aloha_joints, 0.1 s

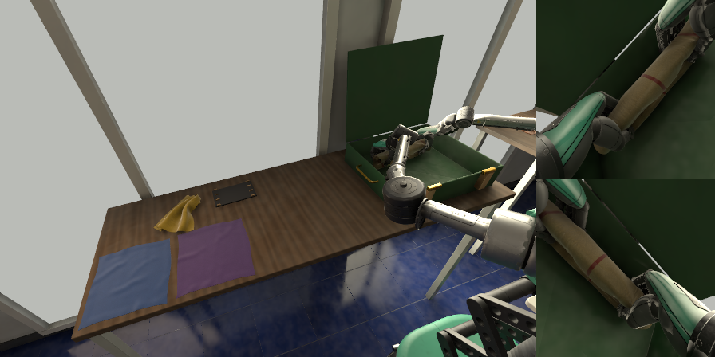R joints 91 29 -88 70 -114 52 -150, 687 -102 35, 2 1 -100, 96 29 2, 10, tips 17 38 122, 21 66 124, 4 60 124, -13 59 121, -27 62 109. L joints 84 28 -77 74 54 -60 37, 673 81 35, 2 -1 -100, -97 23 -2, 7, tips 18 -36 122, 21 -63 125, 4 -54 124, -13 -56 122, -27 -57 109. Torso joints 224. Base. Camera -29 756 700, 75 -18 -63, -29 -95 -8
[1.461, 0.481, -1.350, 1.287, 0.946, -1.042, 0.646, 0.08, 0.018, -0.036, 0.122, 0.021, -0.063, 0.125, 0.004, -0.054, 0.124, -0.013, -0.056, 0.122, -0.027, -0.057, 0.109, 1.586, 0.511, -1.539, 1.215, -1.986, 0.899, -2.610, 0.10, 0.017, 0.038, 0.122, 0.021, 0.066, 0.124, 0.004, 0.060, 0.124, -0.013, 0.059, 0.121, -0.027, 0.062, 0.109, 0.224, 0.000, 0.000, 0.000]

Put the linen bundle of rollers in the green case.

[1.461, 0.481, -1.350, 1.285, 0.951, -1.037, 0.632, 0.00, 0.017, -0.049, 0.118, 0.021, -0.054, 0.122, 0.004, -0.054, 0.123, -0.013, -0.056, 0.122, -0.028, -0.057, 0.109, 1.586, 0.509, -1.537, 1.209, -1.983, 0.898, -2.617, 0.00, 0.017, 0.050, 0.118, 0.020, 0.058, 0.123, 0.004, 0.060, 0.124, -0.013, 0.058, 0.120, -0.027, 0.063, 0.109, 0.224, 0.000, 0.000, 0.000]
